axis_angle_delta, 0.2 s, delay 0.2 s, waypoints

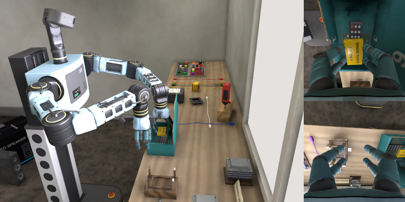R 479 -220 184, 0 3 -100, -6 100 3, 45, tips 18 -31 131, 19 30 131, -19 30 131, -19 -30 131. L 520 22 97, 0 1 -100, 100 -1 0, 36, tips 19 24 131, 19 -28 131, -19 -26 131, -19 27 131. Base. Camera 692 -1074 776, -17 89 -42, 98 16 -6

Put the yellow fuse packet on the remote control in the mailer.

right position: 0.7 1.6 2.5; rotation: 0.05 -0.06 1.00 44.7; gripper: 4.4; thumb: 0.0 0.1 0.0; index: 0.0 0.0 0.0; middle: 0.0 0.0 0.0; ring: 0.0 0.0 0.0
left position: 0.0 0.0 -5.0; rotation: -0.73 -0.26 0.64 0.7; gripper: 2.1; thumb: 0.0 -1.1 -0.3; index: 0.0 1.7 -0.5; middle: 0.0 1.7 -0.5; ring: 0.0 -1.6 -0.4
base: 0.0 -0.1 0.0
